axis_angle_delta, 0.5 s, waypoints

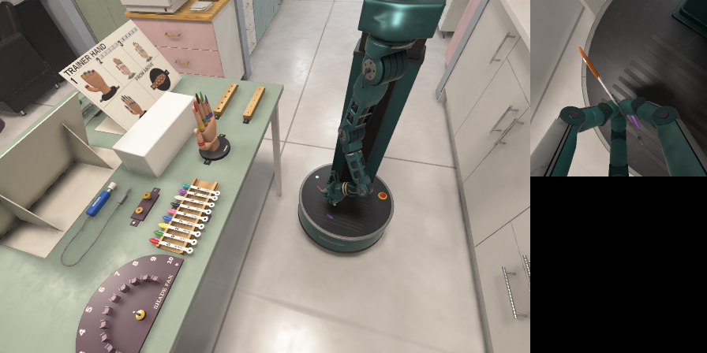R 123 -83 371, -14 -38 -92, -14 92 -36, 0, tips 0 -7 152, 9 5 153, -6 3 152. Base. Camera 922 9 1556, -54 -30 -79, -41 91 -7

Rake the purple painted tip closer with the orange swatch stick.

position: 0.0 0.0 -4.7; thumb: 0.0 1.2 -0.7; index: -1.7 -1.0 -1.1; middle: 1.4 -0.8 -1.0
